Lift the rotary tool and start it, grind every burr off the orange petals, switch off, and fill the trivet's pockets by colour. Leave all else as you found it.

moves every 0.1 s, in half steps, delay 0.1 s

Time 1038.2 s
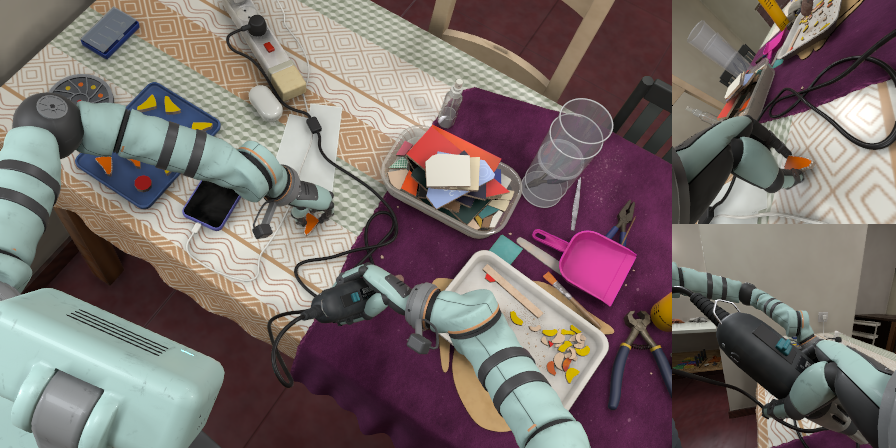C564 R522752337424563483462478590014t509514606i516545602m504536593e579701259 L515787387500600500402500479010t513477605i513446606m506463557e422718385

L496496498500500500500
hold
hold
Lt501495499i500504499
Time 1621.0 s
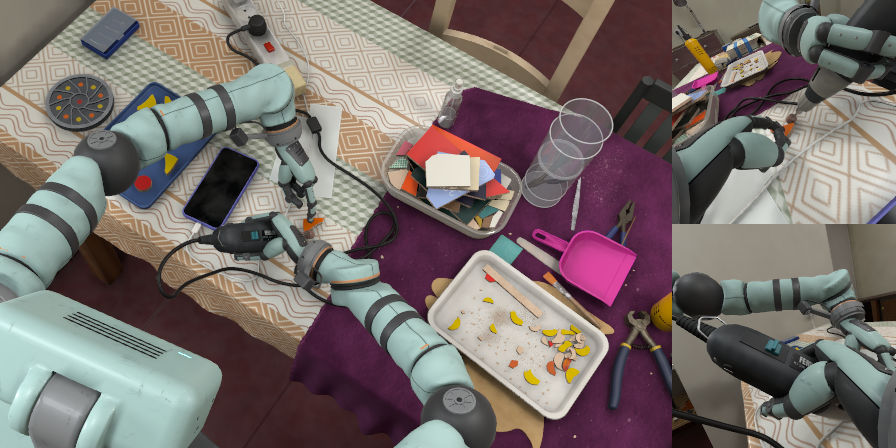C564 R486770369409540496488481597014t511514606i521547604m505533591e557727289 L504786396473592472414490550000t527435579i524407601m504466553e440730379

R498496501
R500496503499502498500 Li494511504
R500496503499502498500
R498498501500502500500 Li494512504
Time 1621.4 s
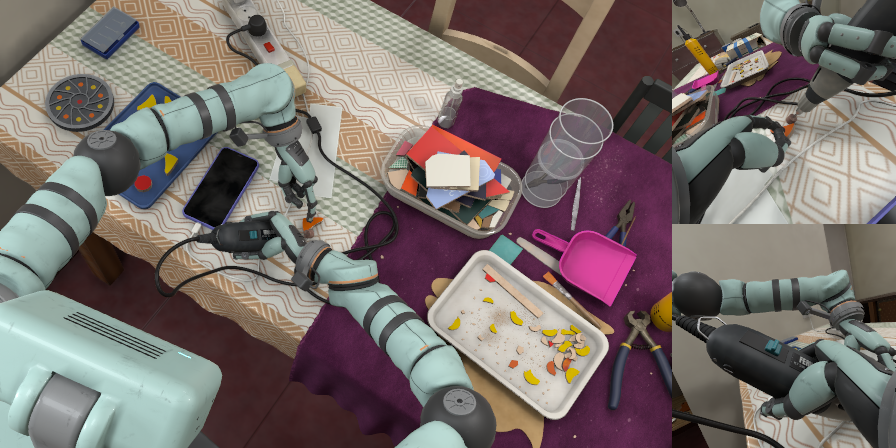C564 R485770370409541498489481597014t511514606i521547604m505533591e557727289 L504786396473592472414490550000t527435579i524408601m504466553e440730379

R498498501500502500500
R500496503500502500500
R501496502500502500500
R500496500
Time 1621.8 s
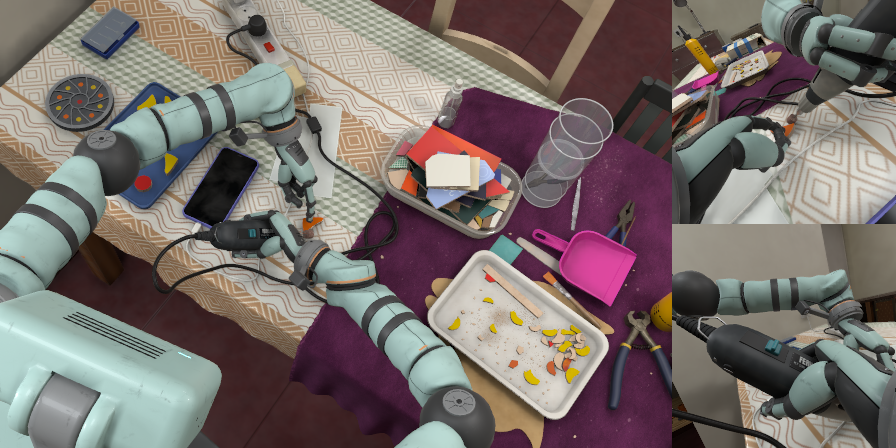C564 R485770370409541499491481598014t511514606i521547604m505533591e557728289 L504786396474592472414491550000t527435579i524408602m504466553e440730379

hold
hold
hold
hold
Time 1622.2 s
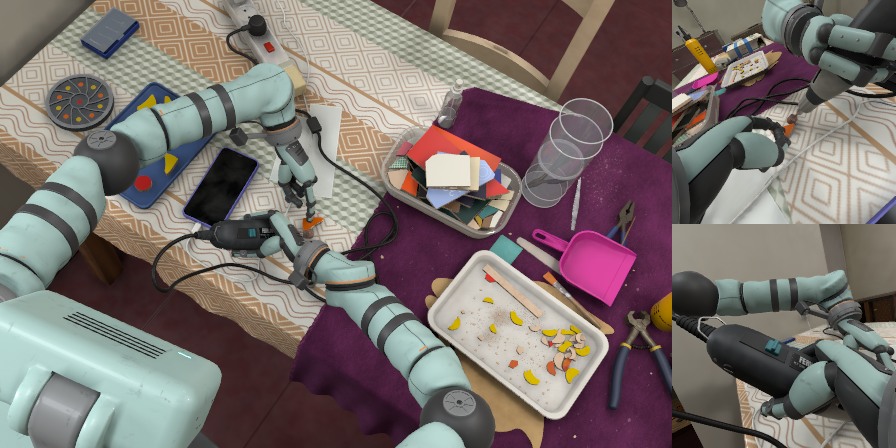C564 R485770370409541500491481598014t511514606i521547604m505533591e557728289 L504786396474592472414491550000t527435579i524408602m504466553e440730379

hold
Li494511503
hold
R501498502
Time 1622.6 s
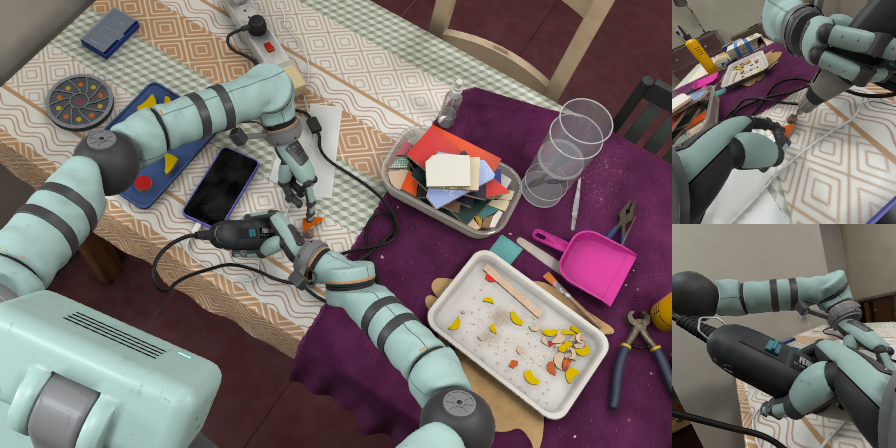C564 R485770370409541500491481598014t511514606i521547604m505533591e557728289 L504786396474592472414491550000t527435579i524408602m504466553e440730379

hold
hold
hold
hold
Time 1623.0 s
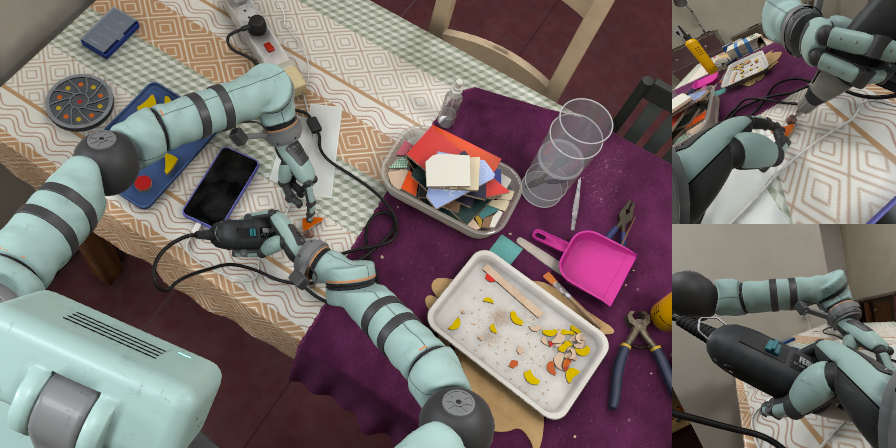C564 R485770371409541500491481598014t511514606i521547604m505533591e557728289 L504786396474592472414491550000t527435579i524408602m504466553e440730379

hold
hold
hold
hold
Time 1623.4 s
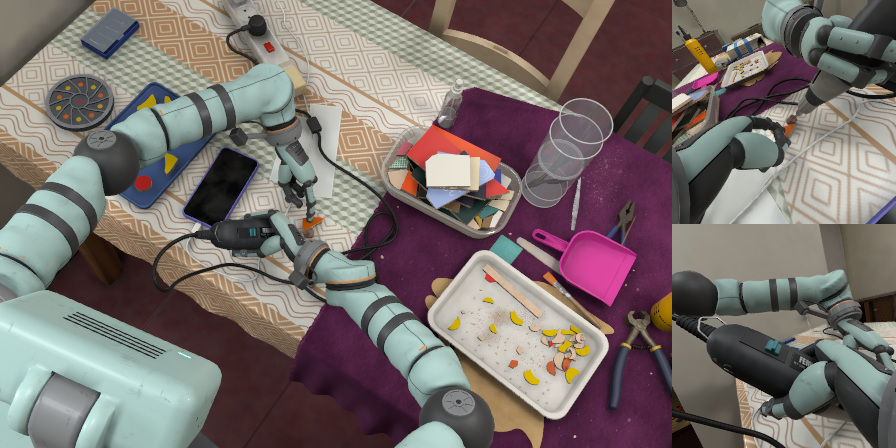C564 R485770371409541500491481598014t511514606i521547604m505533591e557728289 L504786396474592472414491550000t527435579i524408602m504466553e440730379

hold
hold
hold
hold
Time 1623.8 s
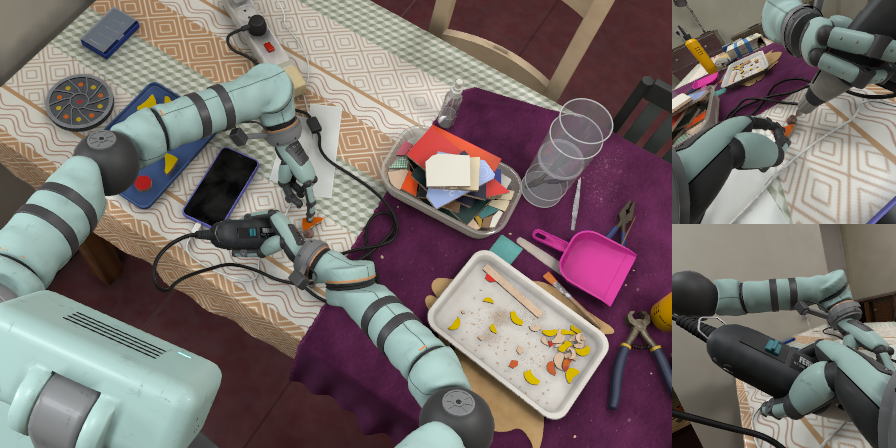C564 R485770371409541500491481598014t511514606i521547604m505533591e557728289 L504786396474592472414491550000t527435579i524408602m504466553e440730379

Li494510503
hold
hold
hold
